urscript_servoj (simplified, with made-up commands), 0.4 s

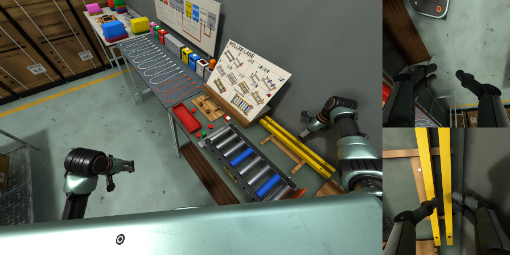R joints 23 48 54 43 -88 34, 457 -631 79, 0 0 -100, 50 -87 0, 23, tips 0 -22 145, 12 19 146, -12 19 146. L joints -19 19 140 17 -107 -66, 330 271 129, 21 0 -98, -15 99 -3, 36, tips 0 27 145, 12 -26 146, -12 -26 147. Torso joints 891. Base. Camera 121 -4 731, 56 -5 -83, -8 -100 0
right: servoj([0.4038, 0.8406, 0.9489, 0.7555, -1.5296, 0.5976])
right: rq_move(208)
right: set_thumb([0.000, -0.022, 0.145])
right: set_index([0.012, 0.019, 0.146])
right: set_middle([-0.012, 0.019, 0.146])
left: servoj([-0.3362, 0.3300, 2.4442, 0.2914, -1.8627, -1.1521])
left: rq_move(182)
left: set_thumb([0.000, 0.027, 0.145])
left: set_index([0.012, -0.026, 0.146])
left: set_middle([-0.012, -0.026, 0.147])
set_torso([0.891])
set_base([0.000, 0.000, 0.0000])

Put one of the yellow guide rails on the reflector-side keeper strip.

right: servoj([0.4401, 0.8134, 0.8686, 0.7212, -1.4965, 0.5562])
right: rq_move(185)
right: set_thumb([0.000, -0.024, 0.145])
right: set_index([0.012, 0.028, 0.148])
right: set_middle([-0.012, 0.028, 0.147])
left: servoj([-0.3277, 0.3074, 2.4410, 0.2726, -1.8743, -1.1704])
set_base([0.000, 0.000, -0.0002])
